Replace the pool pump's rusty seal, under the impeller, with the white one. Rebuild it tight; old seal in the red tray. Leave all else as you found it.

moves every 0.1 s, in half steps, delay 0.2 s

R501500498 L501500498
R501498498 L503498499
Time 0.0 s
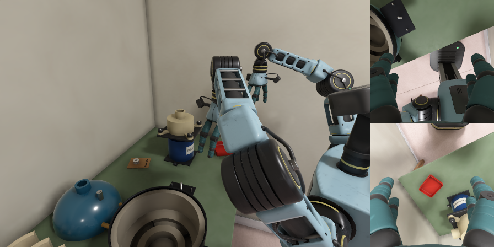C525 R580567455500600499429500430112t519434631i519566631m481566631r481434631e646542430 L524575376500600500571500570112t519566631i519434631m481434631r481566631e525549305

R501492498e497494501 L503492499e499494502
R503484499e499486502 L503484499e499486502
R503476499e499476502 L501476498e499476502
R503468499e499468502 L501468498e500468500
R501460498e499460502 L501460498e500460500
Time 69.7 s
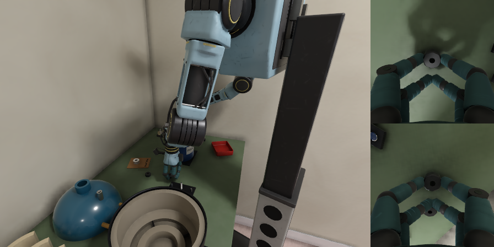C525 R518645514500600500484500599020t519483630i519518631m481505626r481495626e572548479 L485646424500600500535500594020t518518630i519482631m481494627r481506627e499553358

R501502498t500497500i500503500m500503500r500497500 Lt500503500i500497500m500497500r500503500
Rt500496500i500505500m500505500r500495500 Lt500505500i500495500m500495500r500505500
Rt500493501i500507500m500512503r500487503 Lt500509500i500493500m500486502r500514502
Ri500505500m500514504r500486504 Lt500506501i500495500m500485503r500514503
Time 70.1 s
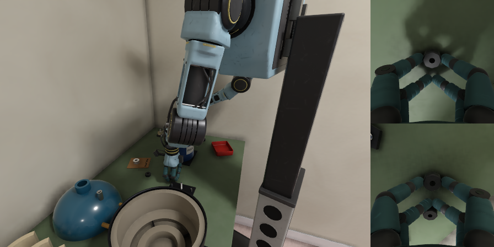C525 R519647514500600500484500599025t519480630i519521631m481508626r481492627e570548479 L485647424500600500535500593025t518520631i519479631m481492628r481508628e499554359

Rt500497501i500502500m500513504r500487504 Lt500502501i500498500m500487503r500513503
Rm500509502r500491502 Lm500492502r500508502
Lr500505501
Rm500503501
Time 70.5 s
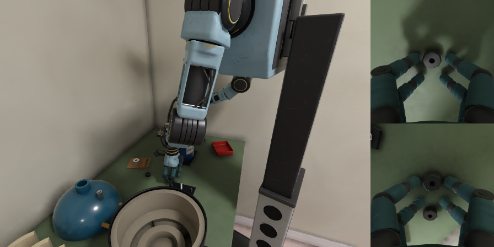C525 R518647514500600500484500599036t519474631i519526631m481521630r481479630e570548479 L485647424500600500535500593036t518526631i519474632m481478630r481522630e499554359

hold
Lm500499500
Rm500501500
hold
R501494498 L501488498t500510499i500490499m500489500r500511500
R501486498r500499500 L501468498
R501474498t499488500i500512500m500512500r500487500 L501434503500516500500i500491500
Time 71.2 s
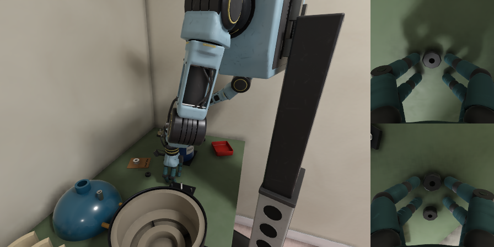C525 R518647514500600500484500599035t519475631i519526631m481525631r481475631e570548479 L485647424500600500536500593035t518526632i519474632m481475631r481525631e499554359

R501464498t499487500i500513500m500514500r500486500 L502396508500542500500i500496500e467490467
R507452497i500512500m500512500e541506503 L505366515500572500500e449484469
R512442496500498500500 L505350522499598502500e432478480
R525436490500494500500t500498500 L506346528497614501500e425474499
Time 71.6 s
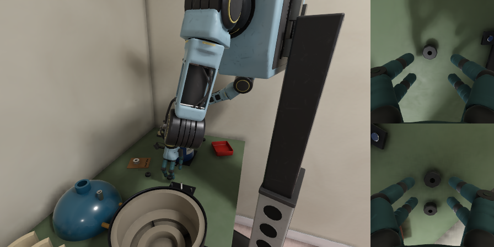C525 R518643514500600500484500599054t518464631i519534631m481535631r481465631e573549479 L485636425500600501546500589054t518535631i519465631m481465631r481535631e498553355

R541438484500490500500 L504350531497624501500e420470517
R556442476500484500500 L503356535498628499500e420466532
R564450470500482500500 L501364539498630499500
R569456466500480500500 L501374543498632499500
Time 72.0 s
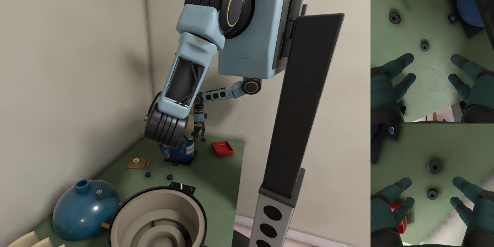C525 R522634513500600500481500598061t518461631i519538631m481538631r481462631e583550479 L485612430499600501588500547055t518535631i519465631m481464631r481536631e487549353

R570462462500480500500 L500382548498632499500
R569466459499480497500 L500390552497632501500
R569468456498478499500 L500396555498632499500
R568472454498478499500 L502406559498630499500
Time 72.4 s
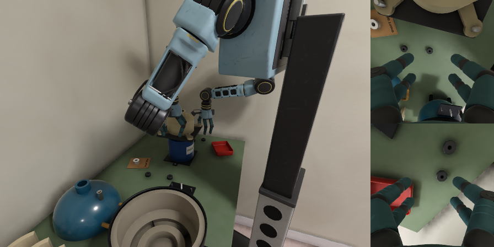C525 R533627508499600501470499596061t518461631i519538631m481538631r481462631e598550478 L485592437500600501597501477055t518535631i519465631m481464631r481536631e475544360

R566474450498478499500 L504414560498630499500
R565476447500478500500 L508422562500630500500
R563478443500478500500 L511430564500630500500
R560480441500478500500 L514438566500630500500
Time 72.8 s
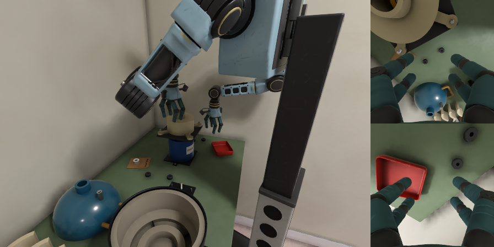C525 R543622501500600500459499591061t518461631i519538631m481538631r481462631e611546476 L485578447500600500558500419055t518535631i519465631m481464631r481536631e467536372

R556482439498478499500 L519448567500630500500
R555484438498476499500 L521458566500630500500
R552486434499478497500 L524472566500630500500
R548488436501478498500 L528490563500628500500
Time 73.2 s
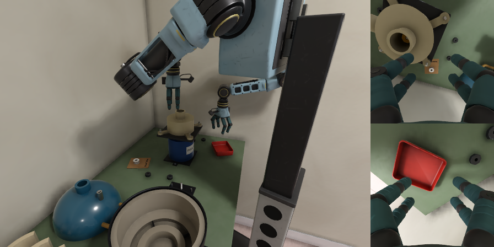C525 R553619493499600500448499586061t518461631i519538631m481538631r481462631e623541474 L487568458500600500490500401055t518535631i519465631m481464631r481536631e464528385

R540490438500482500500 L532512561501628498500
R533494445500484500500 L530538550501614498500
R527496451498486499500 L524562537503590499500
R519498463 L516564523502558501500
